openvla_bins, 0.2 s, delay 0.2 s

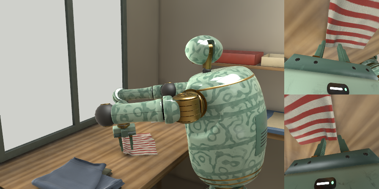R -107 206 1794, 11 96 26, -99 13 -7, 39. L -77 272 1538, 12 96 26, 99 -14 6, 39. Base. Camera 685, -1 -97 -25

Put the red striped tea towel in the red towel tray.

128 123 127 129 128 129 89 128 124 127 127 128 129 90 128 128 128
